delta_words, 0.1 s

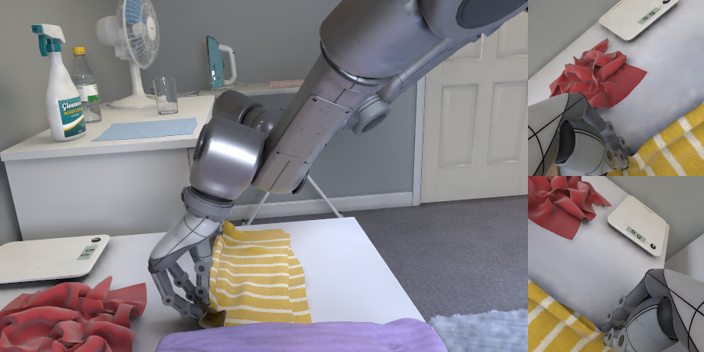R -118 356 823, 22 98 -1, -98 22 -1, 0, tips 18 45 133, 26 56 136, 9 57 136, -11 52 132. L -115 358 571, 22 97 0, 97 -22 2, 0, tips 18 -47 135, 27 -56 136, 2 -52 135, -12 -51 131. Base. Camera 581, -2 29 96, 100 6 0

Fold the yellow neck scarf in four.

R left 10 down 6 away 3 tipaway 0t505537479i492474487m496486492r500501500 L left 10 down 4 near 2 tipaway 0t506457475i491527487m503510494r500498500
